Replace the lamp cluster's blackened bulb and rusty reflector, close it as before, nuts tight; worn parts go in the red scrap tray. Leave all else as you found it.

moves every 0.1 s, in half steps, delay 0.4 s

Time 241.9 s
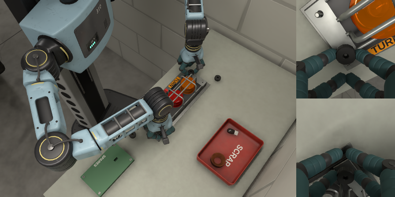C560 R501720336500600499401500484001t519489628i519507627m481518631r481482631e434664301 L534720406500600500401500484020t519518631i519482631m481494628r481507628e527659483

R491498506500554500500t500492502i500511503m500498499r500502499 L505498496500554500500t500501500i500499500m500499500r500501500
R501498498502478501500t500488503i500516504m500504500r500497500 L495498504498478499500t500503500i500497500m500497500r500503500
R510498493502412501500m500504500r500496500 L487498511498412499500t500504500i500495500m500495500r500504500e500496507
R518498493500368500500m500504500 L479498512500368500500i500496500
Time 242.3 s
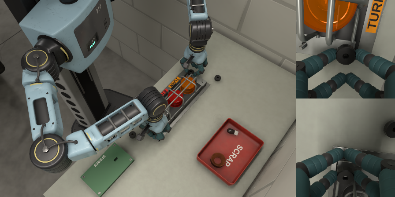C560 R497720337500600500421501562000t519490628i519506627m481518631r481481631e431665300 L538720405500600501421500562020t519518631i519482631m481494628r481507628e527658481

R521498495500350500500t500505500i500497501m500496500r500504500e521490505 L476500509500352500500t500495500i500506500m500494503r500506503
R523498499498350499500t500505500i500496500m500496500 L475500504500350500500t500495500i500506500m500495503
R520498503500358500500t500505500i500496500m500496500 L477500501500358500500t500495500i500506500
R515498503500396500500t500501500i500499500m500499500r500501500 L481498499500396500500t500499500i500503499m500500501r500501501
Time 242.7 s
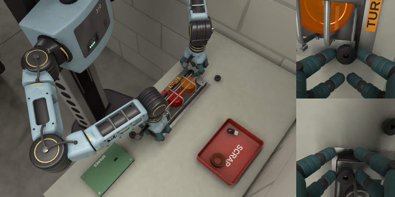C560 R498720337500600500414500551024t518479631i519520630m481521631r481478631e431665300 L537720406500600500414500551028t519522631i519478631m481491628r481510628e527659481

R505500504500446500500t500503499i500495499m500494499r500506498 L490500500500446500500t500495498i500509497m500506498r500494498e501496496
R494500501498524499500t500506497i500490496m500489496r500511496 L500500503500522500500t500491496i500514494m500512495r500488495
R483500500498588499500t500508497i500487495m500486495r500515495 L511500505500588500500t500490497i500516494m500512495r500487495
R476498499498632499500m500486495r500515495 L519498504500632500500t500490497i500516494m500509496
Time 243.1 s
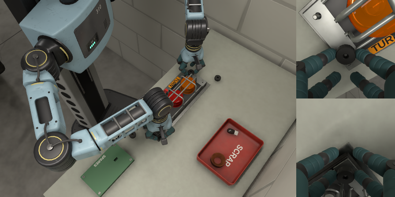C560 R502720337500600500404500470017t518484631i519517631m481519631r481480631e434664301 L534720406500600500404500471022t519519631i519481632m481486631r481515631e527659482

R473498503500648500500t500503499i500495498 L522498501500648500500e501498496
R475498507500650500500 L521498495500650500500e502494487
R477498511500642500500 L520498493500642500500t500493498i500512496m500504498r500496498
R485498511500604500500t500497501i500503501m500491497r500510497 L513498492500606500500t500498500i500504499m500501500r500499500
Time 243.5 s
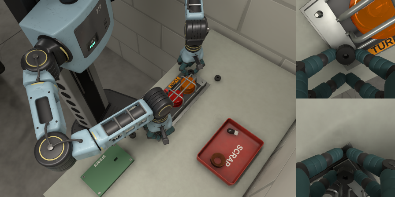C560 R501720336500600500401500484000t518490628i519507627m481518631r481481631e434664301 L534720406500600500401500484020t519518631i519482631m481494628r481506628e527659482

R492498507500554500500t500491502i500511503m500499499r500502499 L507498498500554500500t500501500i500499500m500499500r500501500
R503498500500478500500t500487503i500516504m500504500r500497500 L495498504500476500500t500503500i500497500m500497500r500503500
R510498493500412500500m500505500r500497500e510490503 L487500511500412500500t500504500i500496500m500496500r500504500
R518498493500368500500r500497500 L479500512498368499500r500504500
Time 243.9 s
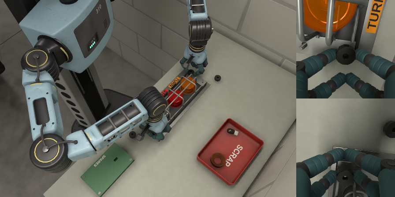C560 R497720337500600500421500562000t518491628i519505627m481517631r481481631e431665300 L538720405500600500421500562020t519518631i519482631m481494628r481506628e527658481

R522500494500350500500t500505500i500497501m500497500r500505500 L476500509498352499500t500495500i500506500m500494503r500506503e500496507
R523500499500350500500t500505500i500496501r500505500 L475498504500350500500t500495500i500506500
R520498503500358500500t500505500r500505500 L476498499500358500500t500495500i500506500
R512498504500398500500t500501500i500499500m500499500r500502500 L481498499500398500500t500498499i500504498m500501500r500499500
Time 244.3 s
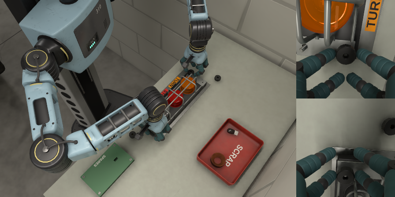C560 R498720337500600500414500551024t518479631i519520630m481522631r481478631e431665300 L537720406500600501414500551028t519522631i519478631m481490628r481510628e527659481

Rt500503499i500495498m500495499r500507498 Lt500494497i500510496m500507497r500493497
Rt500506497i500490495m500489496r500512495 Lt500491496i500515494m500512495r500488495
Rt500508497i500487495m500486495r500516494 Lt500490497i500516494m500512495r500488495
hold
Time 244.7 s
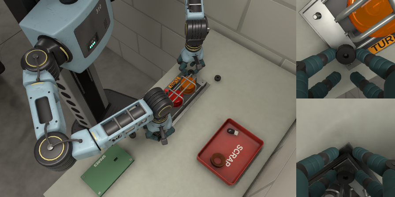C560 R502720337500600500404500470017t518484631i519517631m481520631r481480632e434664301 L534720406500600500404500471022t519519632i519481632m481486631r481514631e527658482

Rt500503499i500495498 L498498503500500500500
R494498501500524500500 L502498504500524500500r500495498
R487498498500568500500t500494503i500510504m500497501r500504500 L509498504500568500500m500505498
R481498499500612500500m500496501r500505500 L516498505500612500500
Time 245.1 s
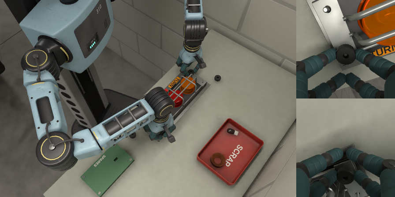C560 R503720337500600500410500456000t518490629i519507627m481518630r481481631e435664301 L533720406500600500410500457020t519518631i519482631m481494628r481506628e527659482

R476498502500640500500r500506500 L522498501500638500500e501496496
R475500507500648500500m500495500r500508499 L522498497500648500500e502492491
R476500509500648500500m500494499r500508498 L520498493499650502500
R480500510500624500500t500492500i500508501m500501499r500501498 L516498492499626502500t500495499i500508498m500503499r500497499
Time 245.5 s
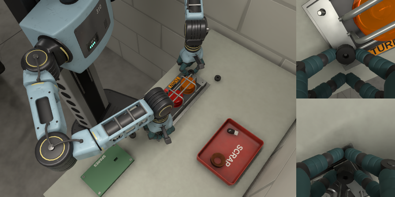C560 R502720336500600500403500475004t518488630i519509628m481518631r481480632e434665301 L534720406500600500403500476020t519518631i519482631m481494628r481506628e527659482

R487500508500582500500m500502498r500500497 L511498495498582499500t500499500i500499500m500500499r500500499
R496500502500516500500m500503498r500500497 L500498500498514499500t500502500i500498500m500498500r500502500
R506500495500442500500i500503500r500500498e510490503 L492498507498442499500t500504500i500496500m500496500r500504500
R516498492499386502500m500502500r500499499e515492503 L483498510500388500500t500504499i500496499m500496500r500504500
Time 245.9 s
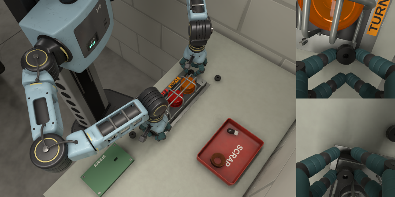C560 R498720337500600500416500555013t518485631i519515631m481518633r481481633e431665300 L538720406500600500417499555020t519518631i519482631m481494628r481506628e527658481

R522498494500358500500e521490505 L477500511500358500500i500498499
R521498498500350500500t500505500i500494500m500496501r500503501 L475500507500350500500t500495500i500505500m500494503r500505503e499500504
R522498501500350500500i500495500m500495500r500502501 L473500503500350500500t500496500i500504500e500500500
R518498503498374499500t500505500i500495500m500495500r500502501 L478498499500374500500t500496501i500504501e501496496
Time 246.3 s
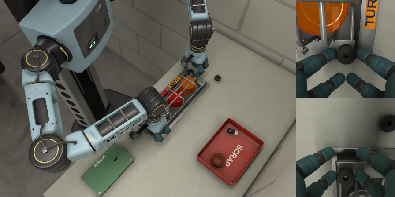C560 R498720337500600500419500559028t518478631i519522631m481521631r481480630e430665300 L538720405500600500419500559026t519522631i519479631m481491628r481509628e527659481

R511500505498418499500t500501499i500497499m500497499 L486500499500418500500t500499500i500501500
R500498503500486497500t500504498i500493497m500492497r500507498 L497498500500484500500t500496499i500507498m500505499r500495499
R488498499501558498500t500506497i500489495m500487495r500512496 L508498503500558500500t500493497i500513495m500511496r500489496
R480498497500614500500t500507497i500489495m500485494r500514495 L516498505500612500500t500491497i500515494m500513495r500487495
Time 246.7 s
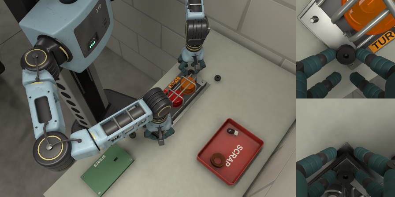C560 R501720336499600500402499479020t518482631i519518631m481519631r481480631e433664301 L534720406500600500402500479024t519520631i519480631m481486630r481514630e527659483

R476498499500642500500i500492497 L520498503500642500500m500509496r500491496e501500496
R474498505500650500500i500496499m500486495 L521498498500650500500t500490497i500515495m500506498r500494498e502494491
R476498509500650500500t500501500i500499500 L520498493500650500500
R480498510500626500500t500499501i500501501m500488496r500511496 L516498492500626500500t500495499i500508498m500503499r500497499
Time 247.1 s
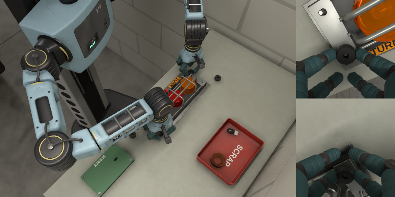C560 R502720336500600500403500474006t518487629i519510628m481518631r481481631e434664301 L534720406500600500403500475021t519519631i519482631m481491629r481508629e527659482

R487498508500582500500t500495502i500508503m500495498r500506498 L509498494500584500500t500501500i500500499m500500499r500500499
R496498502500516500500t500490503i500515504m500502500r500499500 L500498500500516500500t500502500i500498500m500498500r500502500
R506498495500442500500t500489502i500516503m500504500r500497500 L490498507500442500500t500504500i500496500m500496500r500504500
R516498492500388500500i500511502m500504500r500497500 L483498510500386500500m500496500r500504500e499498512
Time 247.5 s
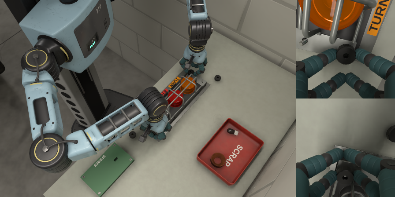C560 R498720337500600500416500555000t519490628i519505626m481517631r481481631e431665300 L538720406500600500416500555020t519518631i519482631m481494628r481506628e527658482

R520500493500358500500m500504500r500497500 L477500511500358500500m500496500r500504500
R522500497500350500500t500504500i500497501m500496500r500504500 L475500507501350498500t499495500i500505500m500495503r500506503
R522500501500350500500t500504500 L476500502501350498500t499495500i500505500
R518498503500374500500t500504500 L478498499501374498500t500495500i500505500r500503502e501500496
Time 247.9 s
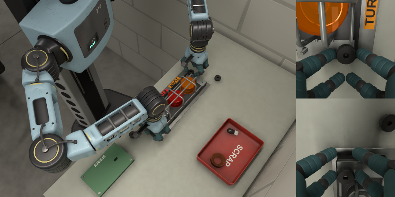C560 R498720337500600500419500559023t518480631i519519630m481521631r481479631e431665300 L538720405500600500419500559026t519522631i519479631m481491628r481509628e527659481

R511498505500416500500t500504500i500496500m500501500r500499500 L486498499500418500500t500498499i500503499m500500501r500499500
R500498503498484499500t500501500i500496499m500496499r500504499 L496500502500484500500t500495498i500508497m500506498r500493498
R488498499498558499500t500504499i500492497m500490497r500510497e492496497 L508500503499558502500t500492497i500514495m500512495r500488495
R478498499498614499500t500506498i500488495m500485495r500516495e486494495 L516500505499612502500t500491497i500515495m500512495r500488495
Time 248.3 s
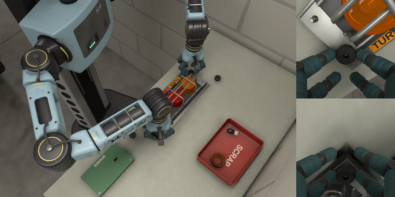C560 R501720336500600500402500479020t518481631i519518631m481519631r481480631e433665301 L534720406500600501402500479023t518520631i519481631m481486631r481515631e527659482

R474498501500644500500t500506497m500485494 L520498503497642500500t500490497i500515495m500509496r500491496
R474498505500650500500m500486495r500515495 L521498498498650499500
R476498509500650500500 L520498493498650499500e502496487
R482498511500624500500t500499500i500501500m500488495r500513495 L516498492500626500500t500495499i500508498m500503499r500497499
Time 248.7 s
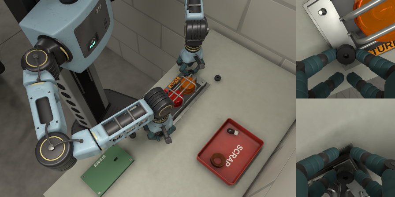C560 R502720336500600500403500474011t518485630i519512630m481518631r481481631e434665301 L534721406500600500403500475020t519519631i519482631m481493628r481507628e527659482

R488498509500582500500t500495502i500507503m500495498r500506498 L509498494500584500500t500500499i500500499m500501500r500501500
R496498502500516500500t500490503i500515504m500502500r500499500 L500498500500516500500t500502500i500498500m500498500r500502500
R506498495500442500500t500489503i500516504m500504500r500496500 L491498508500442500500t500504500i500496500m500496500r500504500
R513498492500388500500m500504500 L483498510500386500500m500496500
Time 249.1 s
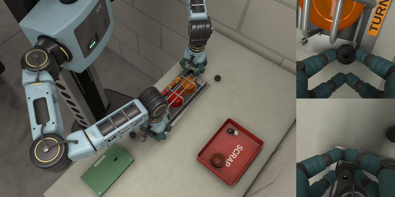C560 R498720337500600499416500555000t519490628i519505626m481518631r481481631e431665300 L538721406500600500416500555020t519518631i519482631m481494628r481506628e527659482

R520500493500358500500m500503500r500497500e516494505 L477498511501358498500m500494501r500506501e498500509
R522500497500350500500t500505500i500496500m500496500r500505500e521490505 L475500507501350498500t500496500i500505500m500495503r500506503e496498505
R523500502500350500500t500505500i500496500r500505500 L474500501501350498500e500496500
R519498504500374500500t500505500i500496500r500505500 L478500499500374500500t500495500
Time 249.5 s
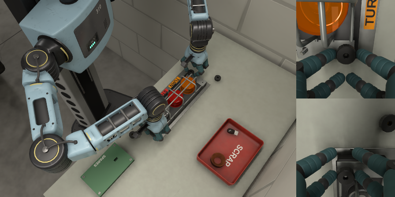C560 R498720337500600500419500559022t518479631i519518630m481521631r481479631e431665300 L538720406500600500419500559026t519522631i519479631m481491628r481509628e527659481

R511498505500418500500t500501500i500500501m500499500r500501500 L486498499500418500500t500499500i500503499m500501500
R499498502500486500500t500503499i500496499m500494498r500506498 L496498502500484500500t500496499i500508497m500507498r500494498
R488498499498558499500t500506498i500491497m500489496r500511496 L508498503500558500500t500493497i500514495m500512495r500488496
R480498497498612499500t500508496i500487494m500485494r500516494 L516500505500612500500t500491496i500515494m500512494r500487494
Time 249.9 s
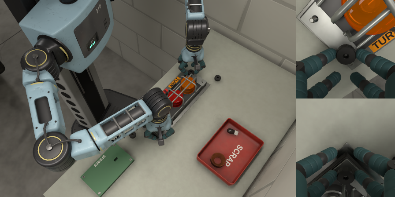C560 R502720336500600500402500479019t518482631i519518631m481520631r481480631e433664301 L534720406500600500402500479023t519520631i519481632m481486631r481515630e527659482

R474498501500642500500t500506498i500490496 L520498503499642502500t500490497i500516494m500510496r500490496e501500496
R474498505500650500500t500503499m500486495 L521498498499650502500m500506498e502494491
R476498509500650500500 L520498493497652500500e502492487
R480498510500624500500i500499500 L516498492498624499500t500490497e501496488
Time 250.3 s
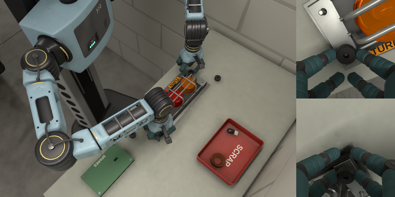C560 R502720336500600500403500474009t518487630i519512629m481518631r481482631e434664301 L534720406500600501403500475020t519519631i519482631m481493628r481508628e527659482

R487498508500578500500 L509498494498578499500
hold
L500498500500512500500
L499498502
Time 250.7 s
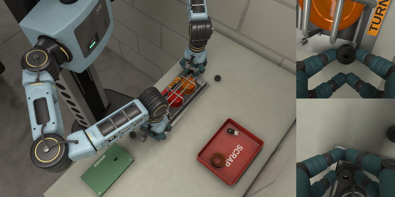C560 R498721337500600500416500554000t519491628i519505627m481518630r481482631e431665300 L538721406500600500416499555020t519519631i519483631m481494628r481507628e527658482

hold
hold
R499498502500504500500r500514495 L499498502500502500500t500493498i500512496m500504498r500495498
R499498502500498500500t500497501i500503501m500491497r500510496 L498498503500496500500t500497499i500504499m500501499r500498499
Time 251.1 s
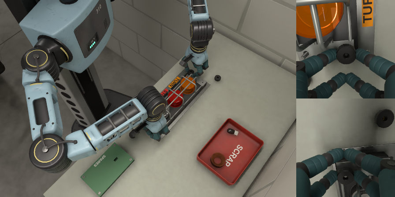C560 R497721338500600500431500573000t518491628i519506627m481518630r481482631e431665300 L539721405500600500432500573020t519519631i519483631m481494628r481507628e527658481

R504498498500456500500t500491502i500511503m500498499r500502499 L492498507500456500500t500501500i500499500m500499500r500501500
R510498493500406500500t500488503i500516504m500503500r500497500 L485498511500406500500t500503500i500497500m500497500r500503500
R516498492500368500500t500490502m500504500r500496500 L479498512500368500500t500504500i500496500m500496500r500505500
R521498495501352498500t500500501i500504502m500501500r500499500 L476498509500352500500t500499500i500502500m500495503r500505503e500498507
R523498499501350498500t500505499i500494499m500494499r500507498e518496506 L475500504501350498500t500495499i500509498m500500501r500499501
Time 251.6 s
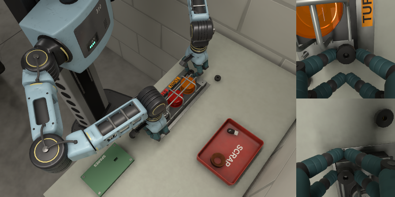C560 R497721338500600500431500572001t518489629i519507627m481518631r481482631e431665300 L539720405500600500431500573021t519519631i519482631m481494628r481507628e527658480

R520500503500358500500t500508498i500487497m500488497r500513497e522490507 L476500499501358498500t500491498i500514496m500506498r500492498
R515500503498396499500t500509497i500485495m500485495r500516495e516490505 L481500499500396500500t500490497i500516494m500512495r500487495
R506498505498446499500e512496504 L488500499500448500500r500490496
R493498500500524500500 L500498503500524500500t500491497m500508497
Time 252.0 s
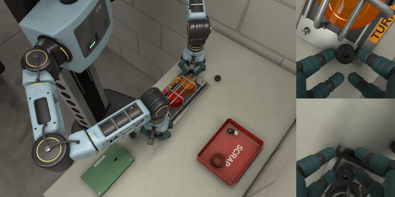C560 R500720336500600500400500510022t518481631i519519631m481521631r481479631e432665300 L536720406500600500401500511025t519521631i519480631m481489629r481512629e527659482

R482498497500588500500i500498499 L511498505500588500500
R476498499500632500500 L518498503500630500500
R473498503500648500500 L522498501499648502500
R474498508500650500500 L521498495499650502500e502498487
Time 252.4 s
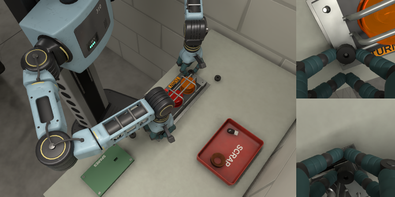C560 R503720337500600500410500457000t518490628i519505627m481518630r481482631e435664301 L533721406500600500409500458020t519519631i519482631m481494628r481506628e527658482

R477500511500642500500 L518498493500642500500t500493498i500512496m500506498r500494498
R485500511500604500500t500497500i500503501m500491497r500510496 L512498494498604499500t500498499i500504499m500502499r500498499
R492498507500554500500t500492502i500511503m500498499r500502499 L507498498498554499500t500501500i500499500m500499500r500501500
R503498500500478500500t500488503i500517504m500503501r500497500 L496500505500478500500t500503500i500497500m500497500r500503500
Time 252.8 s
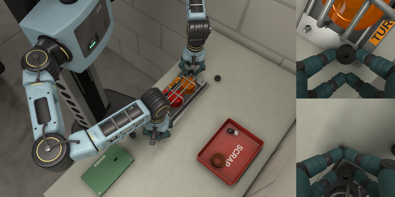C560 R499720336500600500403500526000t518490628i519505626m481518630r481481631e432665300 L536720406500600500403500526021t519519630i519482631m481494628r481506628e527659482

R510498493500412500500m500504501r500497501e510492503 L487500511500414500500t500504500i500496500m500496500r500504500
R518498493500368500500i500509502m500504501r500497500e515490503 L479500512500368500500
R521498495500350500500t500504500i500497501m500496500r500504500 L476498509500352500500t500496500i500505500m500493502r500506502
R522500501500350500500t500505500i500497501 L473498503500348500500t500496501i500505500e500500500
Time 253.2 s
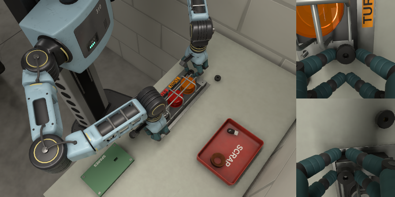C560 R497720338500600500431500572009t518485629i519510628m481519630r481480631e430666300 L538720405500600500431500572024t519520631i519480631m481493629r481508629e527658481

R520500503498358499500t500505500i500496500r500505500 L476498499500358500500i500505500e500498500
R515500503498396499500t500500499m500498499r500502499 L481500499500396500500t500495500i500500499
R505498504498446499500t500503499i500494498m500493498r500507498 L490500500500448500500t500497499i500506498m500504499r500496499
R493498500500524500500t500506498i500489496m500487496r500512496 L503500502500524500500t500494497i500512496m500510497r500491497
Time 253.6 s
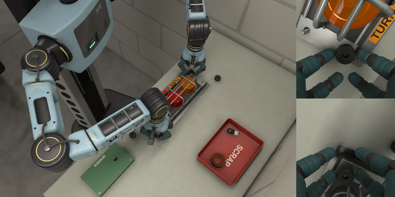C560 R500720337500600500400500510022t518481631i519519631m481520631r481480631e432664300 L535720406500600500401500511025t519521631i519479631m481488630r481513630e527659482

R484498498500588500500t500507498i500488495m500485495r500515495 L514498505500588500500t500493497i500515495m500512496r500489496
R477500498500632500500t500505498 L520498503500630500500i500513496m500507497r500493497e501498496
R474500501500648500500i500496498 L522498501500648500500i500513496m500504498r500495498e501496496
R475498507500650500500 L521498495500650500500t500491497i500514495m500505498r500495498e502494487
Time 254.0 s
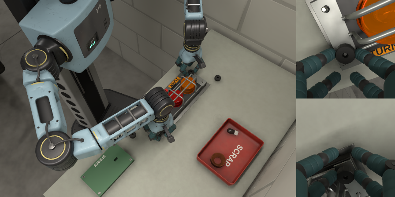C560 R502720337500600500409500458014t518484630i519514630m481518631r481481631e435664301 L533721406500600500409500458022t519519631i519480631m481487630r481513630e527659483

R477498511500642500500m500487495 L519498491500642500500t500493498i500511496m500504498r500496498
R485498511500604500500t500497500i500504501m500491496r500510496 L512498491500604500500t500498500i500504499m500501500r500499500
R491500506500554500500t500492502i500511504m500499499r500502499 L505498496498554499500t500501500i500499500m500499500r500502500
R501498498500478500500t500489503i500516505m500504500r500497500 L495498504498478499500t500503500i500497500m500496500r500504500
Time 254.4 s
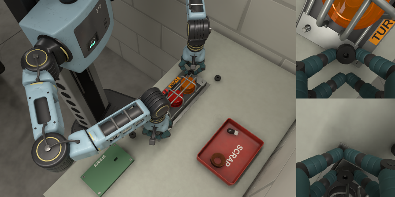C560 R499721337500600500403500526000t518490628i519505626m481517631r481481631e432665300 L536721406500600500404500526021t519519631i519482631m481494628r481507628e527659482

R510498493500412500500t500491502m500504500r500497500e510492503 L486498509500412500500t500504500i500496500m500496500r500504500
R519498491500368500500m500504500r500497500 L479498512500368500500
R522500494500350500500t500504500i500497500m500496500r500505500 L476500509500352500500t499495500i500505500m500494503r500505503e500496507
R523500499500350500500t500504500i500495500m500496500r500505500 L475500504500350500500t499495500i500505500
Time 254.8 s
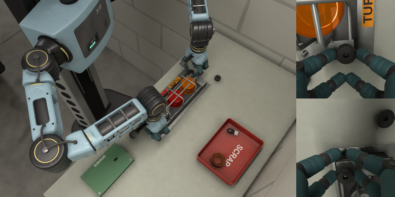C560 R497721338500600500430500572009t518485629i519511628m481519631r481480631e430666300 L539721405500600500431500572023t519520631i519480631m481493628r481508628e527659481

R520498503500358500500m500496500r500505500 L476500499500358500500t500495500i500505500
R514498505498396499500t500499500i500499499m500499499r500502499 L481498499500396500500t500498499i500503499m500501500r500499500
R505498504498446499500t500503499i500495498m500494498r500507497 L490498500500446500500t500495498i500509497m500507498r500493498
R492498501498524499500t500506498i500490496m500488496r500513495 L502498504500522500500t500492497i500514495m500512495r500488495
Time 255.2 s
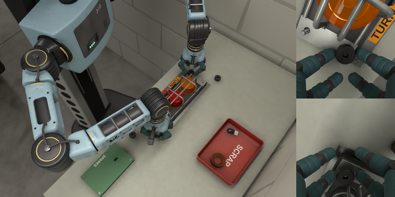C560 R500721336500600500400500510021t518481631i519519631m481520631r481480631e432665300 L535721406500600500401500511024t519520631i519480631m481488630r481513630e527659482

R483498500501588498500t500508497i500488495m500486495r500515494 L512498504500588500500t500491497i500515494m500512495r500488495
R476498499501632498500r500515495e482498494 L519498504500632500500t500490497i500516494m500509496r500491496e501496496
R473498503501648498500i500495498 L522498501500648500500e502492491
R474498508500650500500i500499500 L521498495500650500500
